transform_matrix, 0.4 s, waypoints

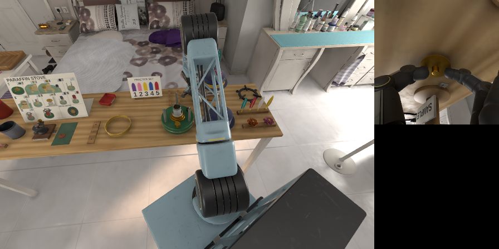R 702 -411 16, 4 -26 -96, 100 -5 5, 27, tips 0 -26 157, 30 125 157, 0 24 160, -30 125 157. Base. Camera 1 161 871, 50 -35 -79, -57 -82 0
matrix: 0.061 0.997 0.038 0.702 0.965 -0.049 -0.260 -0.411 -0.257 0.053 -0.965 0.016; gripper: 0.027; thumb: 0.000 -0.026 0.157; index: 0.030 0.125 0.157; middle: 0.000 0.024 0.160; ring: -0.030 0.125 0.157
base: 0.000 0.000 0.000

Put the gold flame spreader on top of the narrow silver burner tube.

matrix: 0.061 0.997 0.041 0.703 0.964 -0.048 -0.260 -0.411 -0.258 0.056 -0.965 0.014; gripper: 0.017; thumb: 0.000 -0.022 0.158; index: 0.030 0.124 0.157; middle: 0.000 0.018 0.160; ring: -0.030 0.124 0.157
